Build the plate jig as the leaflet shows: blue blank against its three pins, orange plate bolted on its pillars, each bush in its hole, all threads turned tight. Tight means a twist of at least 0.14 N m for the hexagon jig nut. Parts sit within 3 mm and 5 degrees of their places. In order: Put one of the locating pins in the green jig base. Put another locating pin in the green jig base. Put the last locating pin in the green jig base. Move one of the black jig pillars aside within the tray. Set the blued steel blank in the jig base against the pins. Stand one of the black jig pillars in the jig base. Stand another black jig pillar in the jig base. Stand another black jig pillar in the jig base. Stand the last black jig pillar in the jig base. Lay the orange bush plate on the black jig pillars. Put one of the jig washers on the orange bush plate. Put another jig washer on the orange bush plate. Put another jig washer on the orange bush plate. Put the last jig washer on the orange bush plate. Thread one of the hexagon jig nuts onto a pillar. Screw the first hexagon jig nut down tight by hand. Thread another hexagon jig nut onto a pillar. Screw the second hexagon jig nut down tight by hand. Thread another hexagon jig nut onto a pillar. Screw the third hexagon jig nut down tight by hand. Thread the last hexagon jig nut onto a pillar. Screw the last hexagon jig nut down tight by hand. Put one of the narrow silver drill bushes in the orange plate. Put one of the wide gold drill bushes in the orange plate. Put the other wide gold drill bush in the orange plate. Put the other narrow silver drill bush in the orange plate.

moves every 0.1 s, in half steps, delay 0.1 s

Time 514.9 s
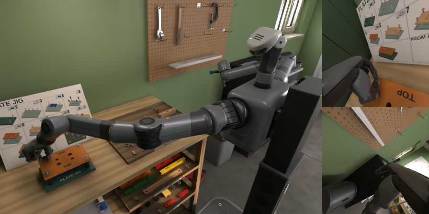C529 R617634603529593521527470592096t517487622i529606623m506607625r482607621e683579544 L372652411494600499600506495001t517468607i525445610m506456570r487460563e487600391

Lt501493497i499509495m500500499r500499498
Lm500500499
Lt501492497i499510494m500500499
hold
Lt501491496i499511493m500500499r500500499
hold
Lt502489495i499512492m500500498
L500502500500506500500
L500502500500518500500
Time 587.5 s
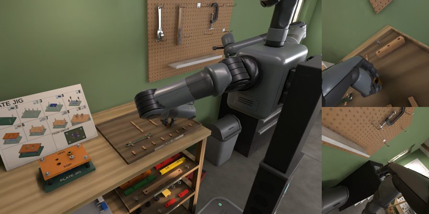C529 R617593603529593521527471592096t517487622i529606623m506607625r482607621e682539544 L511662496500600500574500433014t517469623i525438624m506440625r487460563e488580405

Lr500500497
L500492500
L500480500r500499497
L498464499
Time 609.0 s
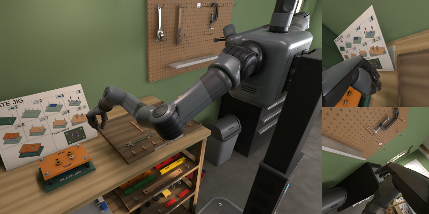C529 R617581603529593521527471592096t517487622i529606623m506607625r482607621e683527544 L421640456500600500597500476009t517468623i525441624m506444624r486457556e503581380

L435492411499486502500e493476488
L436494409499484502500e491478492
L434492408499484502500
L435492411500484500500
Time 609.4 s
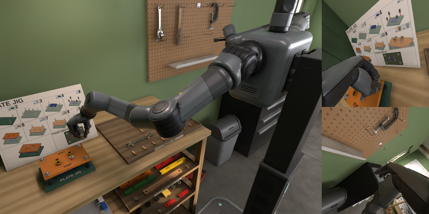C529 R617581603529593521527471592096t517487622i529606623m506607625r482607621e683527544 L407639436499600500599501487009t517468623i525441624m506444624r486457556e502576377

L438492416500484500500
L448498427500484500500
L456504440499486502500
L466508453499486502500
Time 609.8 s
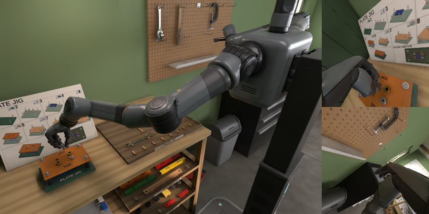C529 R617581603529593521527471592096t517487622i529606623m506607625r482607621e683527544 L393638418500600500600500499009t517468623i525441624m506444624r486457556e499574380

L476512467499488502500
L486516478
L494518491
L498516496
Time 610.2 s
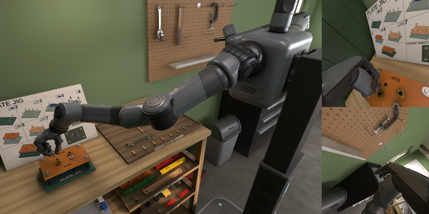C529 R617581603529593521527471592096t517487622i529606623m506607625r482607621e683527544 L388641411499600500600501506009t517468623i525441624m506444624r486457556e497575385

L500510500
L500506500
hold
Lm500502500
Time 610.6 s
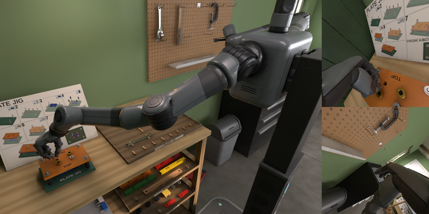C529 R617581603529593521527471592096t517487622i529606623m506607625r482607621e683527544 L387643410499600500600501506009t517468623i525441624m506444624r486457556e497576386

hold
hold
L500500500
hold
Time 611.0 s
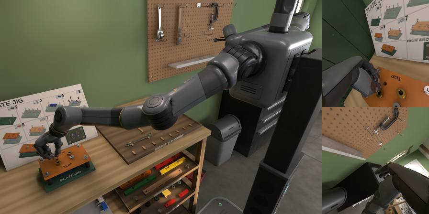C529 R617581603529593521527471592096t517487622i529606623m506607625r482607621e683527544 L387643410499600500600501506010t517468623i525440624m506443625r486457556e497576386

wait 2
L502500501
L502504504
L503506507497500501500
L503506509
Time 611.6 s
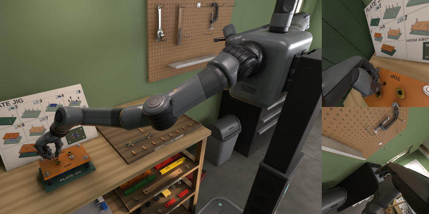C529 R617581603529593521527471592096t517487622i529606623m506607625r482607621e683527544 L388644411499600499600501506010t517468623i525440624m506443625r486457556e497576386

L502506511496500502500
L502506508
L501504506497500501500
L501502503496500499500
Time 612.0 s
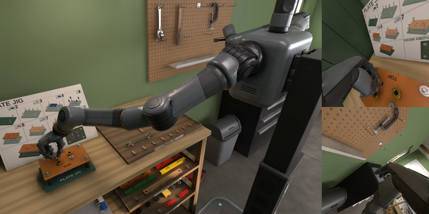C529 R617581603529593521527471592096t517487622i529606623m506607625r482607621e683527544 L388645413498600497600502506010t517468623i525440624m506443625r486457556e497578387

L502504501
L502506501499500502500
L502508501m500504498
L500510500
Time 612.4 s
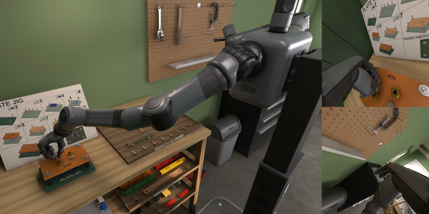C529 R617581603529593521527471592096t517487622i529606623m506607625r482607621e683527544 L388646413497600495600503506010t517468623i525440624m506443625r486457556e497578388

L500510500
L500510500
L501510498
L501512498
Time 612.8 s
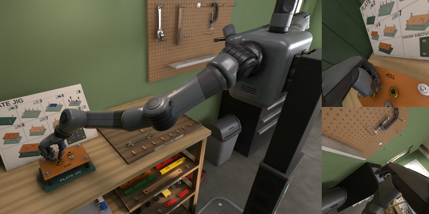C529 R617581603529593521527471592096t517487622i529606623m506607625r482607621e683527544 L388649413497600495600503506009t517468623i525440624m506444624r486457556e498579389

L500510500
L500500500
hold
hold
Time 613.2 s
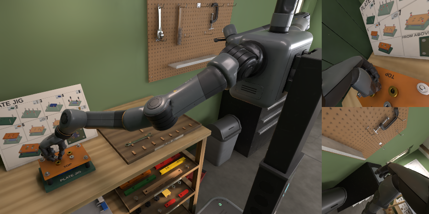C529 R617581603529593521527471592096t517487622i529606623m506607625r482607621e683527544 L388649413497600495600503506009t517468623i525440624m506444624r486457556e497579390

hold
hold
hold
L500500500t501496499i500503499m500502499
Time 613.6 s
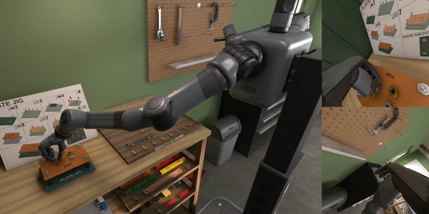C529 R617581603529593521527471592096t517487622i529606623m506607625r482607621e683527544 L388649413497600495600503506009t517468623i525440624m506444624r486457556e498579390

Lt500499500i500501500m500501500
Lt500501500i500499500m500499500
Lt500502500i500498500m500498500
Lt500502500i500498500m500498500
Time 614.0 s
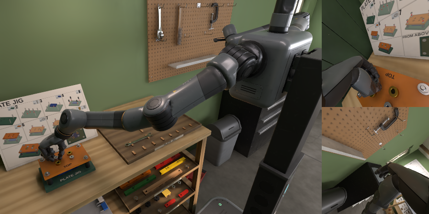C529 R617581603529593521527471592096t517487622i529606623m506607625r482607621e683527544 L388649413497600495600503506012t517469623i525439624m506443625r486457556e498579390

Lt500503500i500497500m500497500
Lt500508500i501493500m500489500r500501503
Lt500510500r500501505
Lt500509500r500501505
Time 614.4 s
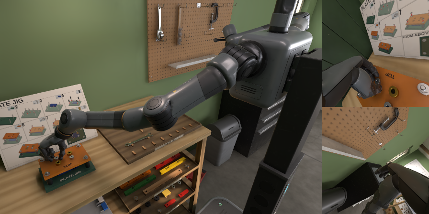C529 R617581603529593521527471592096t517487622i529606623m506607625r482607621e683527544 L388649413497600495600503506024t517474623i525433624m506435625r487458558e498579390

Lt500506500r500501506
Lr500501505
hold
Lt499501501r500500502
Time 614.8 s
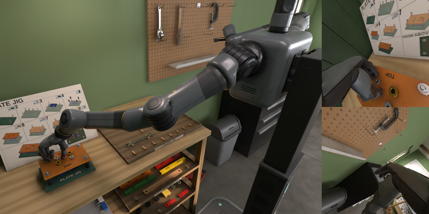C529 R617581603529593521527471592096t517487622i529606623m506607625r482607621e683527544 L388649413497600495600503506034t517481623i526431624m506431625r487460565e498579390

Lt499500501
Lt499499501
L500494500t500507500i501493500m500493500
L500478500t500514499i501487500m500487500
L500456500i501486500m500486500
L503436499t500505500
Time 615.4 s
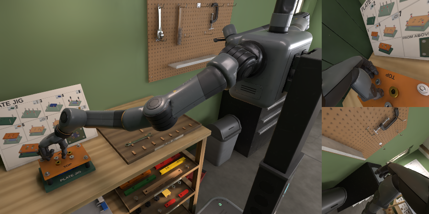C529 R617581603529593521527471592096t517487622i529606623m506607625r482607621e683527544 L388647413497600495600503506047t517487624i526424625m506424625r487460567e498579388

L517426507
L539424517498500499500
L560434528
L575456536
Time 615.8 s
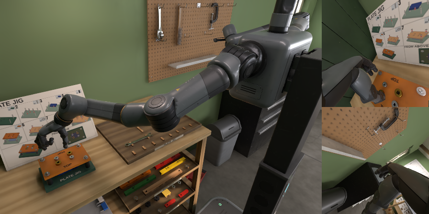C529 R617581603530593521527471592096t517487622i529606623m506607625r482607621e683527544 L392632415497600495600503506061t517492624i527415624m506415625r487460567e499573379

L584474539e526480450
L589484540e527482456
L587488539e527490463
L578490535e521494473
